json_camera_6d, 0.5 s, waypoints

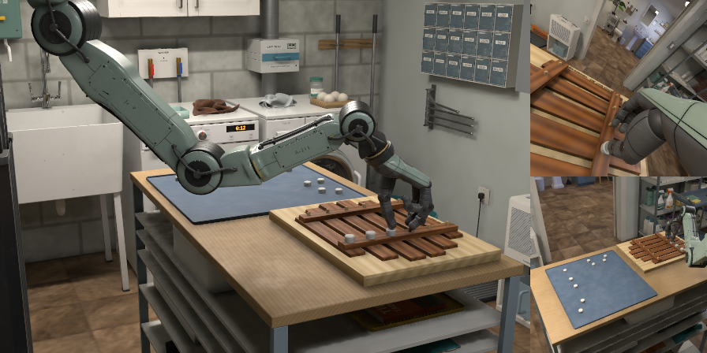R 301 98 1484, -1 96 27, 98 -4 20, 25, tips 19 35 148, 31 79 150, 9 78 150, -13 49 80. Base. Camera 568, 0 -96 -27
{"arm": {"position": [0.301, 0.098, 1.484], "rotation": [-0.209, -0.262, 0.942, 0.978, -0.044, 0.205], "gripper": 0.025, "thumb": [0.019, 0.035, 0.148], "index": [0.031, 0.079, 0.150], "middle": [0.009, 0.078, 0.150], "ring": [-0.013, 0.049, 0.080]}, "base": [0.000, 0.000, 0.000]}

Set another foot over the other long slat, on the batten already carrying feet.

{"arm": {"position": [0.289, 0.063, 1.542], "rotation": [-0.210, -0.260, 0.943, 0.978, -0.057, 0.202], "gripper": 0.025, "thumb": [0.019, 0.034, 0.149], "index": [0.031, 0.079, 0.150], "middle": [0.009, 0.078, 0.150], "ring": [-0.013, 0.049, 0.080]}, "base": [0.000, 0.000, 0.000]}
